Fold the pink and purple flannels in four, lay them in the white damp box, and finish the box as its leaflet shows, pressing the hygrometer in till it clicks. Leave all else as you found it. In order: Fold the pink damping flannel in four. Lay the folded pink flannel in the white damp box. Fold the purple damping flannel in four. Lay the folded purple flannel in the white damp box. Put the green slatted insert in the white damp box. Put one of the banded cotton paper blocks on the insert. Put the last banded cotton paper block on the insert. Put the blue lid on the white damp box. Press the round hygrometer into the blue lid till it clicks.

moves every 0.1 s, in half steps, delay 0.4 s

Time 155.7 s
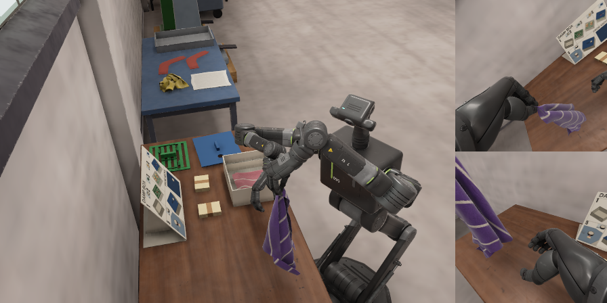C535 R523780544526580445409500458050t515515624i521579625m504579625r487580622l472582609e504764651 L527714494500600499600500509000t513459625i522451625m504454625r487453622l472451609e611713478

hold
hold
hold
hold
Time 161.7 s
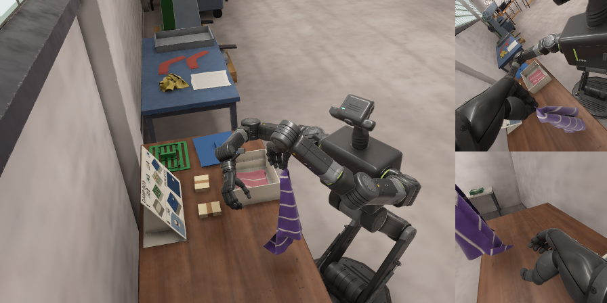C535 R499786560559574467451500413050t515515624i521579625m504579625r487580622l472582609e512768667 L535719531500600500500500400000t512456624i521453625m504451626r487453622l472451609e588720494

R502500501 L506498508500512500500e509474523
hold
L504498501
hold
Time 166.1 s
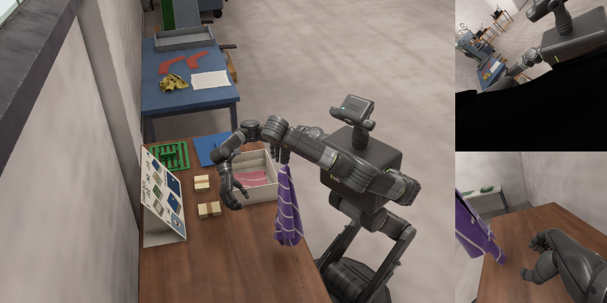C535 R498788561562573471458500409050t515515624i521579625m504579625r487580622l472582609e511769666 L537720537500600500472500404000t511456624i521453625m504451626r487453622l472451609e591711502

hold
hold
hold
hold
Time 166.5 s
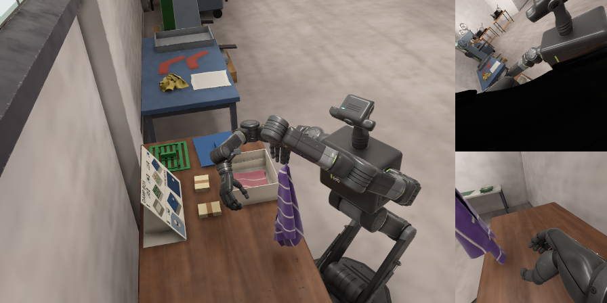C535 R498788561562573471458500409050t515515624i521579625m504579625r487580622l472582609e511769666 L537720537500600500472500404000t511456624i521453625m504451626r487453622l472451609e591711502

hold
hold
hold
hold
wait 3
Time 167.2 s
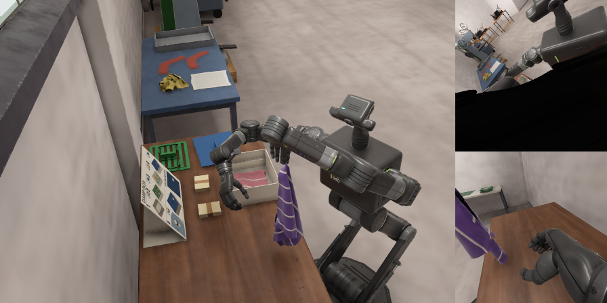C535 R498788561562573471458500409050t515515624i521579625m504579625r487580622l472582609e511769666 L537720537500600500472500404000t511456624i521453625m504451626r487453622l472451609e591711502

hold
hold
hold
hold
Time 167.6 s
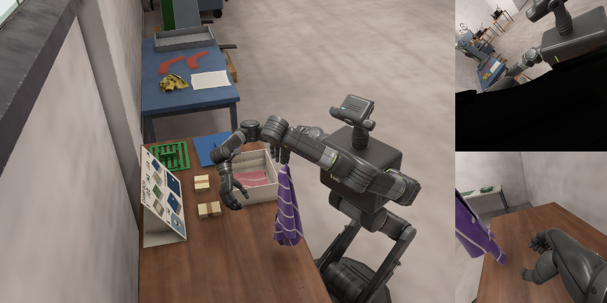C535 R498788561562573471458500409050t515515624i521579625m504579625r487580622l472582609e511769666 L537720537500600500472500404000t511456624i521453625m504451626r487453622l472451609e591711502

R511506478500488497500t500505500i500496500m500496500r500495500l500495500
R520514454500476494500i500495500m500495500l500494500
R531522429500464494500t500505500i500495500m500495500r500495500l500494500
R536526417498458493500t500501500i500499500m499500500r500497500
R539530410499452492500t500506500i500497500m500499500
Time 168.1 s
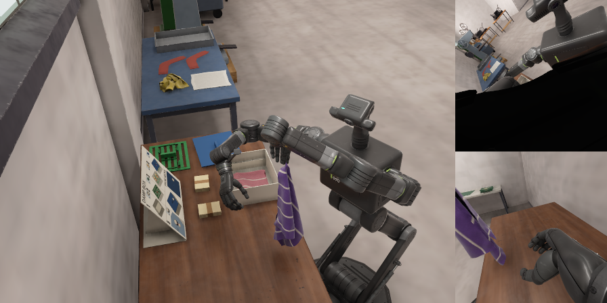C535 R498788561562573471459500409049t515515624i521579625m504579625r487580622l472582609e510770664 L537720537500600500472500404000t511456624i521453625m504451626r487453622l472451609e591711502

R539530413499452492500t500501500i500498500m500498500
R535522427498458493500t500504500i500497500m500498500e486514383
R527514449498470496500t500511498i500493499m500495499
R516506472500484497500t500499500i499500500m500499500
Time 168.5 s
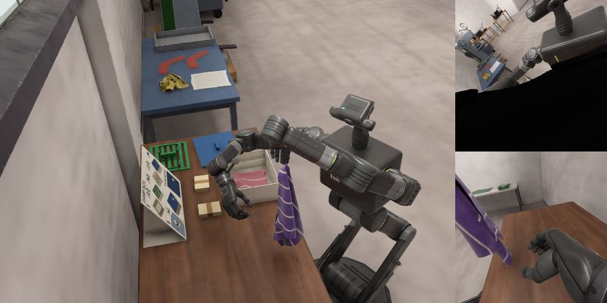C535 R503792549570570486480500402040t515520624i521574625m504575625r487574622l472575609e504775649 L537720536500600500472500404000t511456624i521453625m504451626r487453622l472451609e591711502

R509502486500494500500i500502500
R505500494
R504500495
hold
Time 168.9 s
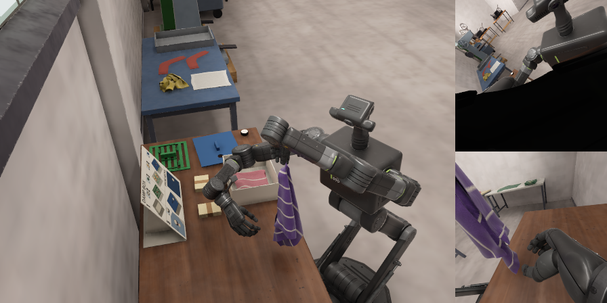C535 R510798535575566508510500401028t515527623i521569625m504571625r487573622l472575609e501779624 L537720536500600500472500404000t511456624i521453625m504451626r487453622l472451609e590711502

hold
hold
hold
hold
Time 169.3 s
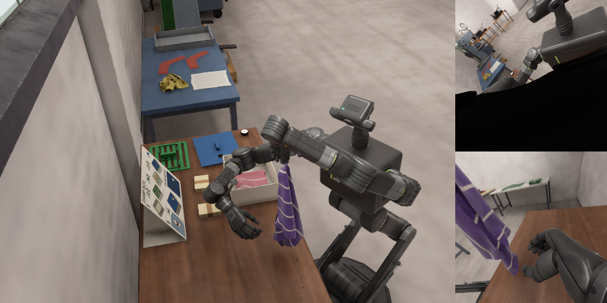C535 R510798534575566509512500401036t515522624i521572625m504572625r487573622l472575609e501779623 L537720537500600500472500404000t511456624i521453625m504451626r487453622l472451609e590711502

hold
hold
hold
hold
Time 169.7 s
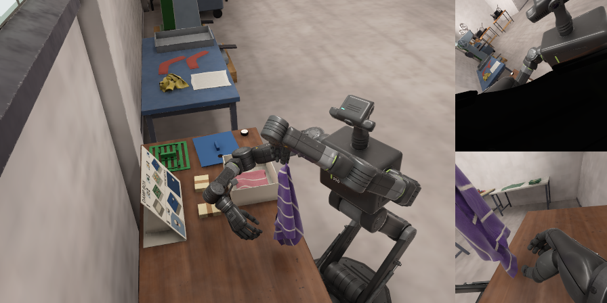C535 R510798533575566509512500401036t515521624i521573625m504572625r487573622l472575609e501779623 L537720537500600500472500404000t511456624i521453625m504451626r487453622l472451609e590711502

hold
hold
hold
hold
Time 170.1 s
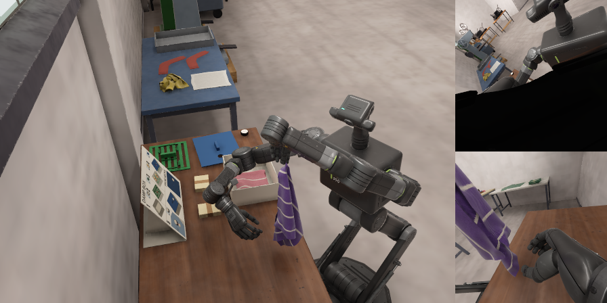C535 R510798533575566509512500401036t515521624i521573625m504572625r487573622l472575609e501779623 L537720537500600500472500404000t511456624i521453625m504451626r487453622l472451609e590711502

hold
hold
hold
hold
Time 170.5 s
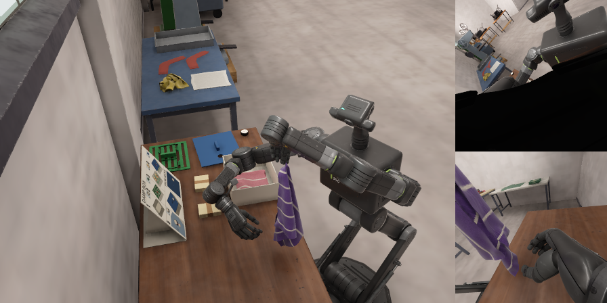C535 R510798533575566509512500401036t515521624i521573625m504572625r487573622l472575609e501779623 L537720537500600500472500404000t511456624i521453625m504451626r487453622l472451609e590711502

R514492509501510496500t500503500i500497500m500496500r500496500l500496500
R523486519499520492500t500505500i500496500m500495500r500495500l500494500
R531482529499528489500i500496500m500495500r500495500
R535480530500530487500t500501500i500499500m499500500r500497500
R538484527501524490500t500504500i500498500m500499500
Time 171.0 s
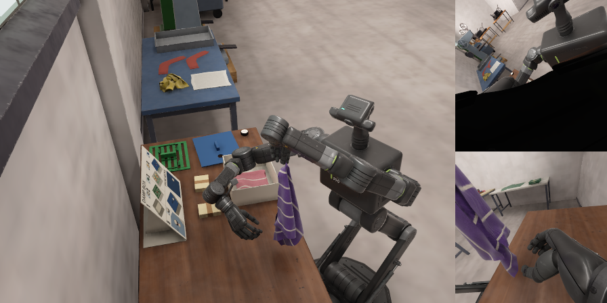C535 R511798534575565507510500400035t515522624i521572625m504571625r487573622l472574609e501779624 L537720536500600500472500404000t511456624i521453625m504451626r487453622l472451609e590711502

R537488521501516493500t500501500
R538492514500510497500t500504500
R536496510t501511497i500494499m500496499
R532498509t500502500i500499500m500499500
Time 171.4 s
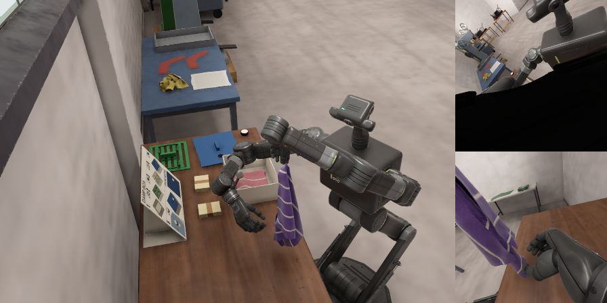C535 R518794539580559492491500400027t515526624i521569625m504568625r487568622l472569609e503781640 L537720537500600500472500404000t511456624i521453625m504451626r487453622l472451609e590711502

R528498508t499497500
R522498505t499493502m500502501
R517498504e500494506
R512498502m500501500e500494503
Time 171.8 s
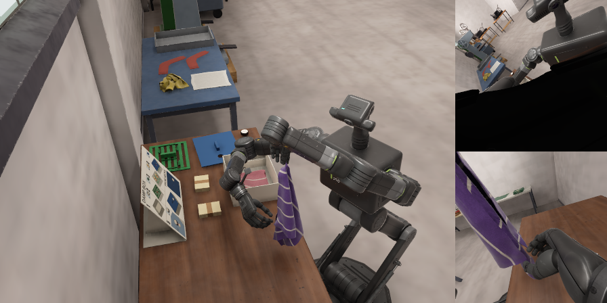C535 R524794541580558489486500401017t516533623i521565625m504565625r487567622l472569609e504781645 L537720536500600500472500404000t511456624i521453625m504451626r487453622l472451609e590711502

Re500496500
R506498500
hold
hold
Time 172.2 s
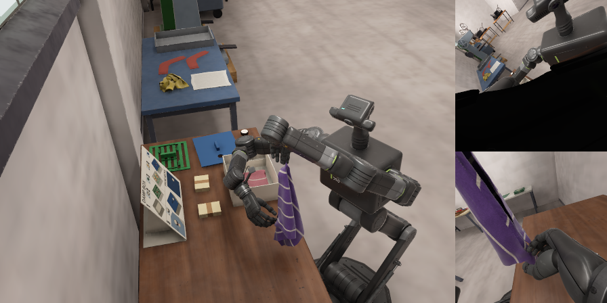C535 R527794543581558489486500401024t515527625i521566625m504566626r487567622l472569609e505780647 L537720537500600500472500404000t511456624i521453625m504451626r487453622l472451609e590711502

hold
hold
hold
hold
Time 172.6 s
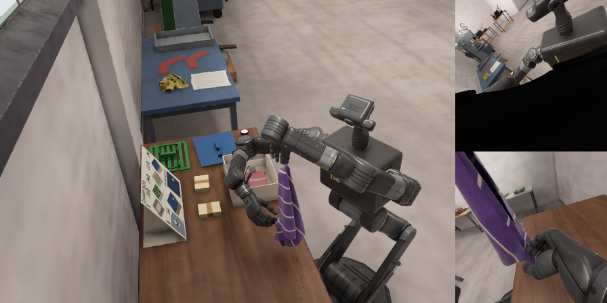C535 R528794543581558489486500401024t515527625i521566625m504567625r487567622l472569609e505780648 L537720537500600500472500404000t511456624i521453625m504451626r487453622l472451609e590711502

hold
R483500499t500496499i500504500m500504500r500504500l500504500 L507508485
R460504501502502504500t500492499i500508500m500508500r500507500l500508500 L510520472e505524463
R441510505502504507500t500493500l500507500 L511534465
R434516510501504508500 L508546472500498500500
R435526524501504508500 L501556496
R441534536501502508500 L493562520
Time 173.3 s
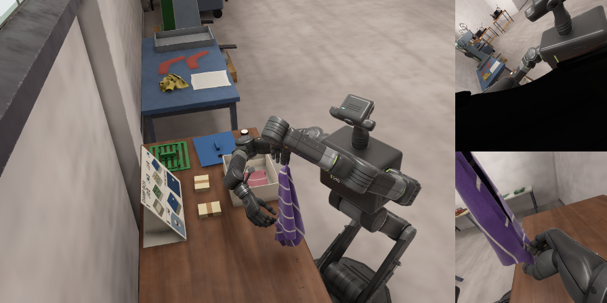C535 R524794543580559489486500401031t515524624i521570625m504570625r487571622l472573609e505780647 L538722534500600500472500404000t511456624i521453625m504451626r487453622l472451609e591712498

R447538544502502507500 L489562541
R454538545502504507500 L486560548e486522498
R467532543502504507500 L485550552502500501500e482514509
R475528539502504507500 L485536555e479510519
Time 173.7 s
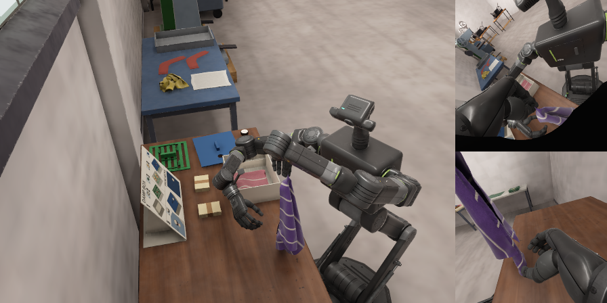C535 R512799546577563487483500401040t515519625i521574625m504574625r487574622l472577609e505780648 L538732531500600500473500404000t511455624i521453625m504451626r487453622l472451609e592717491

R482524537500504506500 L485526558e477506528
R486522535500506506500 L486520557
R490516528500506506500 L488514548
R495510522502504504500 L493510536
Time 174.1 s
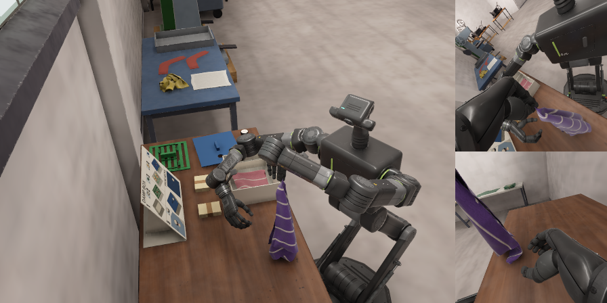C535 R502807556573567486481500402040t515519625i521574625m504575625r487574622l472577609e507781654 L533744543500600500473500404000t511455624i521453625m504450627r487453622l472451609e588722491

R498504512 L497506519
L500500506
R503500500 L503498500
hold
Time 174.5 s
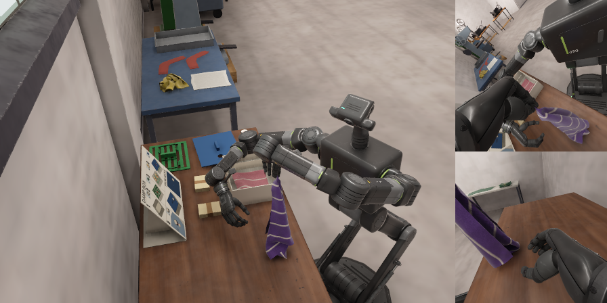C535 R499811561571569483477500403040t515519625i521574625m504575625r487574622l472577609e509781658 L530748552500600500473500404000t511455624i521453625m504450627r487453622l472451609e585723495

hold
hold
hold
hold
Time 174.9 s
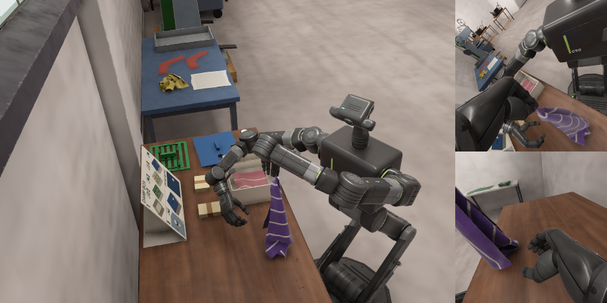C535 R499812562570569484477500403040t515519625i521574625m504575625r487574622l472577609e510781660 L530748554500600500473500404000t511455624i521453625m504450627r487453622l472451609e584724497

hold
hold
hold
hold
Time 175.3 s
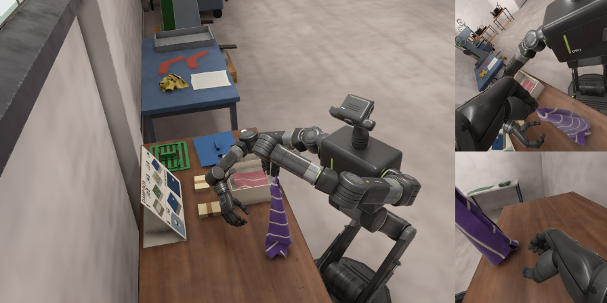C535 R499812562570569484477500403040t515519625i521574625m504575625r487574622l472577609e510781660 L530748554500600500473500404000t511455624i521453625m504450627r487453622l472451609e584724497

hold
hold
hold
hold
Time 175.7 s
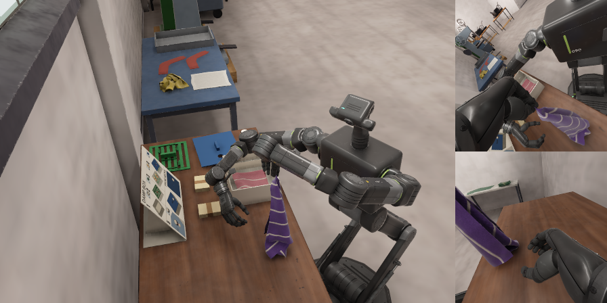C535 R499812562570569484477500403040t515519625i521574625m504575625r487574622l472577609e510781660 L530748554500600500473500404000t511455624i521453625m504450627r487453622l472451609e584723497

hold
hold
hold
hold
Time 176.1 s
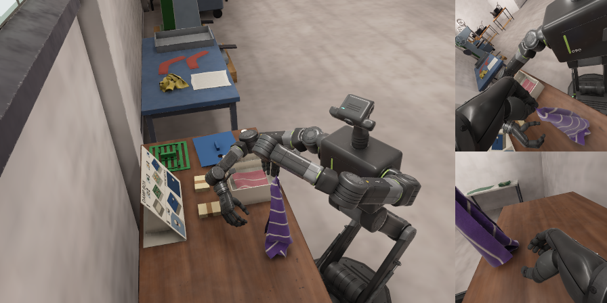C535 R499812562570569484477500403040t515519625i521574625m504575625r487574622l472577609e510781660 L530748554500600500473500404000t511455624i521453625m504450627r487453622l472451609e584723497

hold
hold
hold
hold
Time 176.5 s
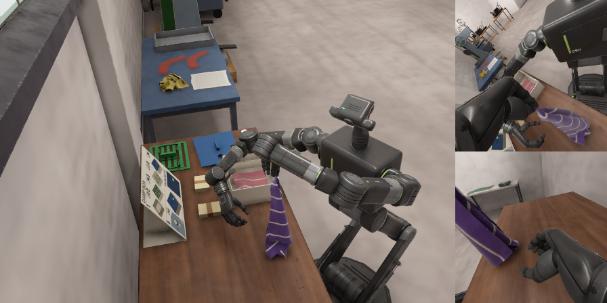C535 R499812562570569484477500403040t515519625i521574625m504575625r487574622l472577609e510781660 L530748554500600500473500404000t511455624i521453625m504450627r487453622l472451609e584723497

hold
hold
R507506488500494497500
R514518478500488494500
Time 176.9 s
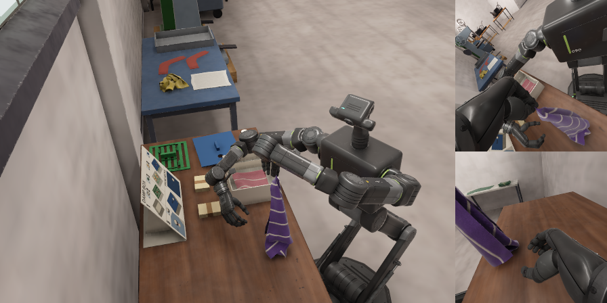C535 R499812562570569484477500403040t515519625i521574625m504575625r487574622l472577609e510781660 L530748554500600500473500404000t511455624i521453625m504450627r487453622l472451609e584723497

R520530467499480492500e484522450
R521534463498478490500e484524442
R520530464496480492500
R516520474498484493500
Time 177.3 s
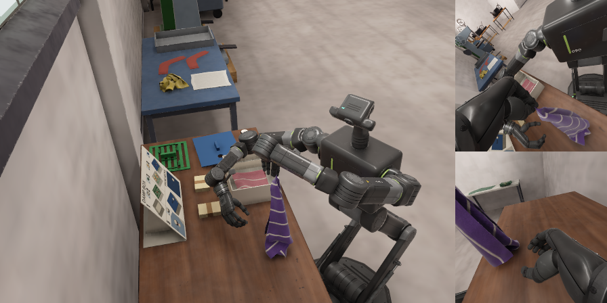C535 R499813561572568485480500402040t515519625i521574625m504575625r487574622l472577609e509781659 L530748554500600500473500404000t511455624i521453625m504450627r487453622l472451609e584723497

R512512486500490497500
R506504492
R504500495
R504500498500500500500
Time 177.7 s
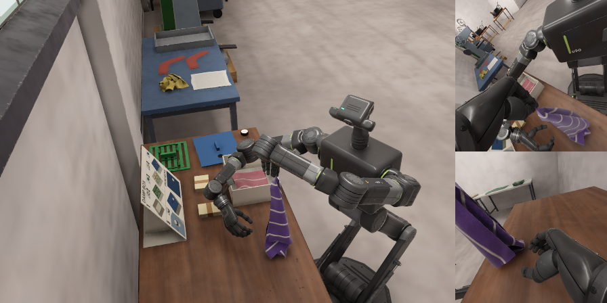C535 R503819555577563495494500400040t515519625i521574625m504575625r487574622l472577609e507786648 L530748554500600500473500404000t511455624i521453625m504450627r487453622l472451609e584724497

hold
hold
hold
R506500492499494504500
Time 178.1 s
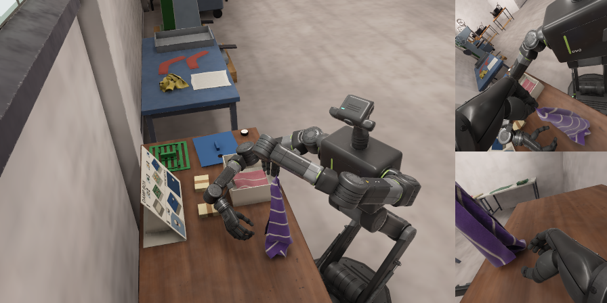C535 R504821553578562497497500400040t515519625i521574625m504575625r487574622l472577609e506788644 L530748554500600500473500404000t511455624i521453625m504450627r487453622l472451609e584724497

R509506486499488510500
R515510479498482514500
R518514476499480517500
R519516474499478520500
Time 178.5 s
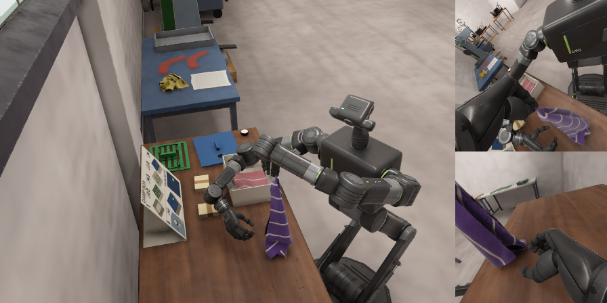C535 R504821553578562498497500400040t515519625i521574625m504575625r487574622l472577609e506788644 L530748554500600500473500404000t511455624i521453625m504450627r487453622l472451609e584724497

R519514477499478520500
R517510480499480517500
R513508485500484513500
R508504491499492507500
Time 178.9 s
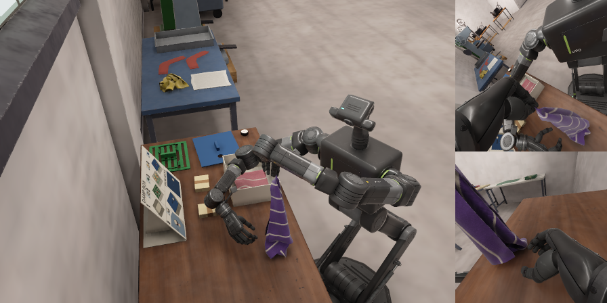C535 R507825549570571508512499401040t515519625i521574625m504575625r487574622l472577609e505789636 L530748554500600500473500404000t511455624i521453625m504450627r487453622l472451609e584724497

R505502497
hold
R504498498
hold
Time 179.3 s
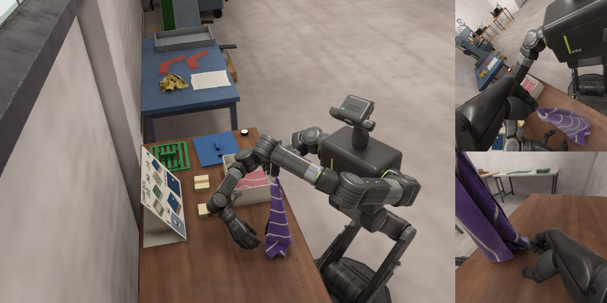C535 R508827546561578515523500403040t515519625i521574625m504575625r487574622l472577609e504788631 L530748554500600500473500404000t511455624i521453625m504450627r487453622l472451609e584724497

hold
hold
hold
hold
R517498504500496500500t500506500i500496500m500495500r500495500l500494500
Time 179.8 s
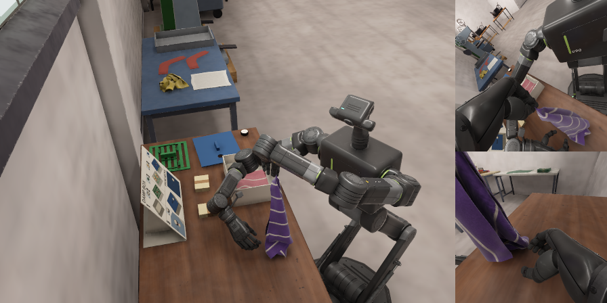C535 R509827545561578514523500403040t515519625i521574625m504575625r487574622l472577609e504789631 L530748554500600500473500404000t511455624i521453625m504450627r487453622l472451609e584724497

R533498510500492497500
R545498515501490496500i500496500m500495500
R550496516502492494500t500503499i500499500m500499500r500498500e503500515
R548496514501494496500t501509498i500496499m500498499r500496500l500496500
R539498512t500502500i500499500m500499500r500498500l500498500
R531498510t501507499i500497500m500498500r500496500l500496500
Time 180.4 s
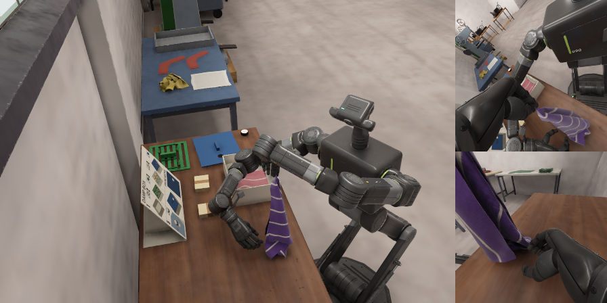C535 R512827546562577516525500403033t515523625i521571625m504571625r487571622l472572609e504789632 L530748554500600500473500404000t511455624i521453625m504450627r487453622l472451609e584724497

R523498507t499495501i500501501m500500501r500502500l500502500
R516498503
R509498502i500501500
Rt500498500
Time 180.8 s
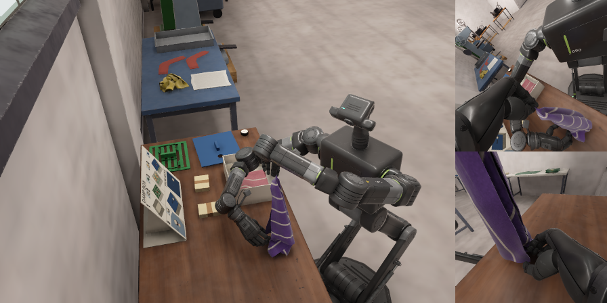C535 R521827550563575519530500405023t516530623i521568625m504568625r487567622l472569609e505789636 L530748554500600500473500404000t511455624i521453625m504450627r487453622l472451609e584723497

hold
R503498500
hold
hold
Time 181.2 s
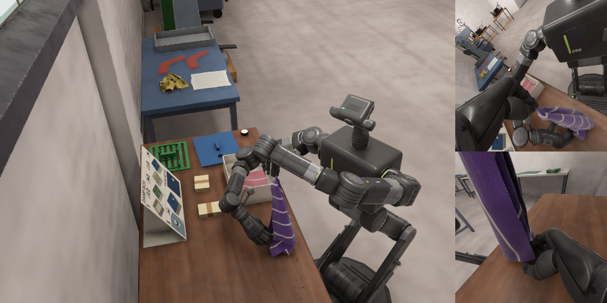C535 R524827551563575519530499404028t515525624i521568625m504568626r487569622l473570609e506790638 L530748554500600500473500404000t511455624i521453625m504450627r487453622l472451609e584724497

hold
hold
hold
hold
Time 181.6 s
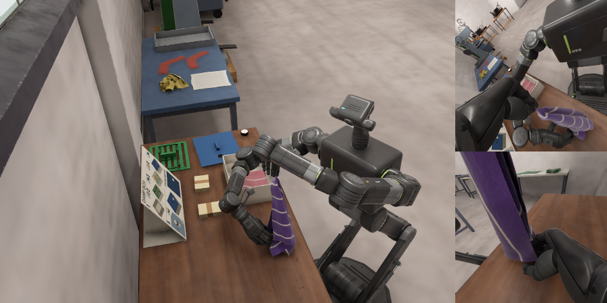C535 R524827551563575519530499404028t515525624i521568625m504568626r487569622l473571609e506790638 L530748554500600500473500404000t511455624i521453625m504450627r487453622l472451609e584723497

hold
hold
hold
hold
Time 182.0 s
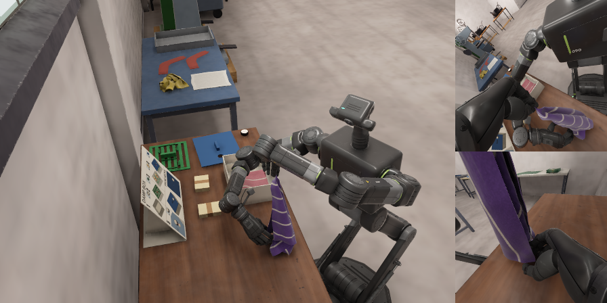C535 R524827551563575519530499404028t515525624i521568625m504568626r487569622l473571609e506790638 L530748554500600500473500404000t511455624i521453625m504450627r487453622l472451609e584723497

hold
hold
hold
hold
